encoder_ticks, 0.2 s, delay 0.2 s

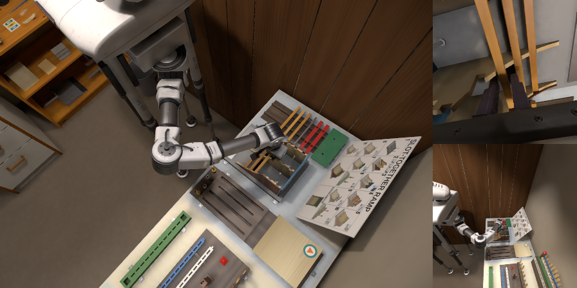R joints 45 101 -102 119 -83 67 -26, 656 118 48, -1 13 -99, -99 -11 -1, 21. Torso joints 646. Base. Camera 871 -258 1106, -35 20 -91, 67 74 -9
2562,3202,882,3397,1107,2810,1751,21,646,0,0,2048

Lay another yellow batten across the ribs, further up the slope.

2566,3215,905,3401,1129,2822,1750,16,646,0,0,2048
